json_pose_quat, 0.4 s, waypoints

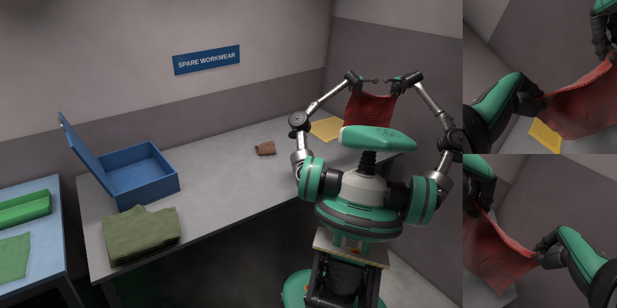R 722 -87 368, 37 6 -93, 91 16 38, 0, tips 16 40 124, 22 54 127, 5 52 124, -13 47 122, -27 48 109. L 728 81 353, 40 -11 -91, -91 4 -41, 0, tips 16 -36 125, 22 -51 126, 3 -50 126, -12 -47 122, -28 -49 109. Base. Camera -965 88 1003, 76 35 -55, 39 -92 -4
{"right": {"position": [0.722, -0.087, 0.368], "rotation": [0.126, 0.631, 0.751, 0.146], "gripper": 0.000, "thumb": [0.016, 0.040, 0.124], "index": [0.022, 0.054, 0.127], "middle": [0.005, 0.052, 0.124], "ring": [-0.013, 0.047, 0.122], "little": [-0.027, 0.048, 0.109]}, "left": {"position": [0.728, 0.081, 0.353], "rotation": [0.110, -0.670, 0.712, -0.183], "gripper": 0.000, "thumb": [0.016, -0.036, 0.125], "index": [0.022, -0.051, 0.126], "middle": [0.003, -0.050, 0.126], "ring": [-0.012, -0.047, 0.122], "little": [-0.028, -0.049, 0.109]}, "base": [0.000, 0.000, 0.000]}

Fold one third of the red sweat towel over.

{"right": {"rotation": [0.127, 0.632, 0.751, 0.146], "thumb": [0.020, 0.071, 0.108], "index": [0.019, 0.033, 0.117], "middle": [0.004, 0.046, 0.121], "ring": [-0.012, 0.047, 0.122], "little": [-0.027, 0.049, 0.109]}, "left": {"position": [0.726, 0.083, 0.367], "rotation": [0.129, -0.644, 0.740, -0.146], "thumb": [0.019, -0.070, 0.108], "index": [0.018, -0.030, 0.116], "middle": [0.005, -0.041, 0.120]}}
